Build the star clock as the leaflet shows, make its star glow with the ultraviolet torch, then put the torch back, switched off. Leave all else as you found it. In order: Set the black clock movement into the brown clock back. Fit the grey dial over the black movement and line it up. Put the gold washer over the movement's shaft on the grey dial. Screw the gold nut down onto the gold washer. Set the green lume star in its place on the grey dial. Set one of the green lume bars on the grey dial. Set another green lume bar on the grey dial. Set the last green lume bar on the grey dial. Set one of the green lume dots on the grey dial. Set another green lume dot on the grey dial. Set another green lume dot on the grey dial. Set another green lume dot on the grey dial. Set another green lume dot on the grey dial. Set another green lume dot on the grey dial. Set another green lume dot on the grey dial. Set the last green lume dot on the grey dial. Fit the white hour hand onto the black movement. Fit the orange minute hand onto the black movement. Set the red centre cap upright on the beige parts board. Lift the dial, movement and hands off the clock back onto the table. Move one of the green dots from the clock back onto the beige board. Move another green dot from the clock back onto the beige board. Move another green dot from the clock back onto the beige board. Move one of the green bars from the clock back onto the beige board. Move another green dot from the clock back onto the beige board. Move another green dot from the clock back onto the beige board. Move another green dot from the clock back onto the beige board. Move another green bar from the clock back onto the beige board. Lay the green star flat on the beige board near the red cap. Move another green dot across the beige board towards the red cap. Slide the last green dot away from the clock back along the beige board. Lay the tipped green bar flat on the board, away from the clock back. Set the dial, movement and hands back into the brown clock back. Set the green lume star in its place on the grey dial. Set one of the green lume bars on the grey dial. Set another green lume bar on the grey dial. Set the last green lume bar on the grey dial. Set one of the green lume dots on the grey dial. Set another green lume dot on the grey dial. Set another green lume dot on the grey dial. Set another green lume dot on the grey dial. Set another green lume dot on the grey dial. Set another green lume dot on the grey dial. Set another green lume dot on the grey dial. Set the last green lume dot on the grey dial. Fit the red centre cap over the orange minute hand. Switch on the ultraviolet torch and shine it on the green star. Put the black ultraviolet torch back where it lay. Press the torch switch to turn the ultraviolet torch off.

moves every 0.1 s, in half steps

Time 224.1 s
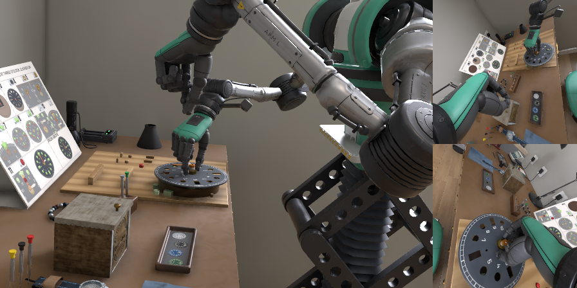C514 R495591530500600500446500416019t515523624i515571625m507543574r490540567l479539560e563548613 L492536446500600500559500419000t514459623i518448626m506456568r490458560l479460554e565532390

hold
hold
hold
hold
hold
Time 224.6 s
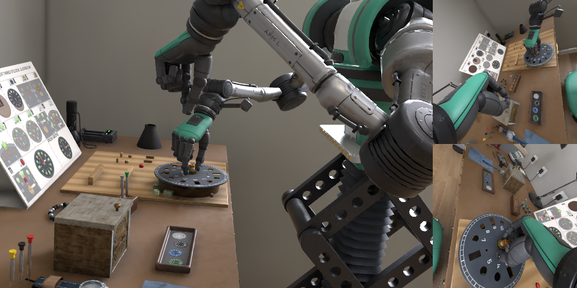C514 R495591530500600500446500416020t515522624i515571625m507543574r490540567l479539560e563548613 L492536446500600500559500419000t514459623i518448626m506456568r490458560l479460554e565532390

hold
hold
R501502498t500504500i500495500
hold
hold
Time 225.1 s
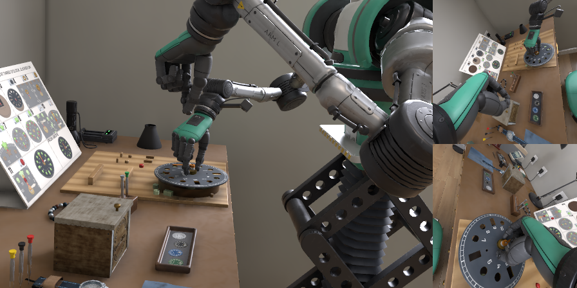C514 R496591530499600500446500416016t515524624i515567626m507543574r490540567l479539560e563548613 L492536446500600500559500419000t514459623i518448626m506456568r490458560l479460554e565532390

Rt500504500i500495500
Rt500504500i500495500
Rt500504500i500494500
Rt500499500i500494500
Rt500501500i500497499
